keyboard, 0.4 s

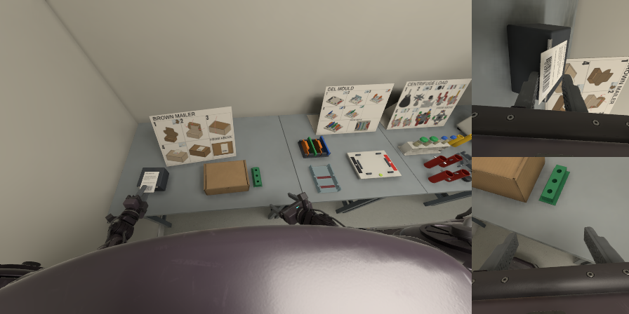R 202 692 202, -35 71 61, 87 0 50, 91. L -443 742 269, -1 37 93, 0 -93 37, 32. Base. Camera 829, 0 85 53, 100 0 0

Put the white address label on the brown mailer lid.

L> w2 x6
